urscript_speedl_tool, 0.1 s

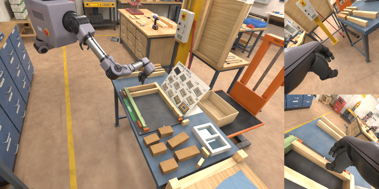R 57 806 1153, 0 100 0, -38 0 92, 28, tips 15 25 124, 22 68 125, 5 68 126, -11 40 66, -27 38 60. L -554 733 1599, 0 100 0, -92 0 -40, 35, tips 15 -22 124, 23 -72 125, 5 -72 125, -11 -40 66, -27 -38 59. Base. Camera 894, 5 64 77, 100 -8 0

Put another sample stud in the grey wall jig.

speedl(in_tool([0.022, 0.137, -0.001, 0.00, 0.00, 0.00]), a=5) # right
rq_move(179) # right
set_thumb([0.000, 0.000, 0.000]) # right
set_index([0.000, 0.000, 0.000]) # right
set_middle([0.000, 0.000, 0.000]) # right
set_ring([0.000, 0.000, 0.000]) # right
set_little([0.000, 0.000, 0.000]) # right
speedl(in_tool([0.000, 0.000, 0.000, 0.00, 0.00, 0.00]), a=5) # left
rq_move(162) # left
set_thumb([0.000, 0.000, 0.000]) # left
set_index([0.000, 0.000, 0.000]) # left
set_middle([0.000, 0.000, 0.000]) # left
set_ring([0.000, 0.000, 0.000]) # left
set_little([0.000, 0.000, 0.000]) # left
set_base([0.000, 0.000, 0.00])
